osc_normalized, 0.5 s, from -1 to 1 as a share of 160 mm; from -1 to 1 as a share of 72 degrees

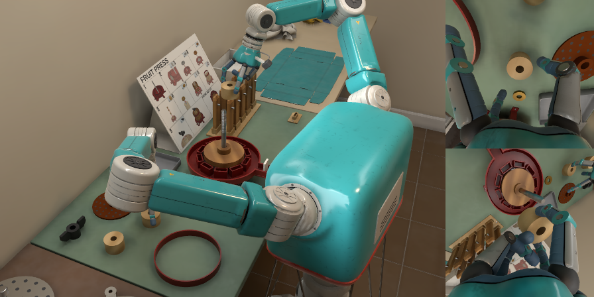R 419 -132 1073, 13 31 -94, 90 36 24, 3, tips 0 25 78, 41 0 124, 0 42 124, 15 0 90. L 470 248 856, 0 0 -100, 67 75 0, 75, tips 0 44 123, 97 0 108, 0 -44 123, -96 0 109. Base. Camera -257 950 1760, 45 -67 -59, -83 -56 0

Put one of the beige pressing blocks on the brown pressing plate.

[-0.033, 0.273, -0.081, -0.003, 0.001, 0.022, 1.00, 0.000, 0.000, 0.000, 0.000, 0.000, 0.000, 0.000, 0.000, 0.000, 0.000, 0.000, 0.000, 0.000, 0.000, 0.000, 0.000, 0.000, 0.000, -0.19, 0.000, 0.000, 0.000, 0.000, 0.000, 0.000, 0.000, 0.000, 0.000, 0.000, 0.000, 0.000, 0.000, 0.000, 0.000]
